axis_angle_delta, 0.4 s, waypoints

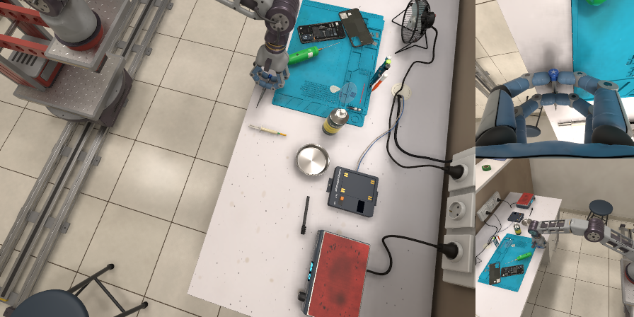R 1068 -53 11, -2 -17 -99, 99 -14 0, 9, tips 18 -13 130, 18 11 130, -18 6 128, -18 -6 129. Base. Camera 1138 -539 773, -11 27 -96, 96 29 -3

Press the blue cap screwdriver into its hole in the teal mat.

position: 1.9 -0.1 7.9; gripper: 0.0; thumb: 0.0 0.5 -0.3; index: 0.0 -0.9 -0.5; middle: 0.0 -0.4 -0.2; ring: 0.0 0.6 -0.3
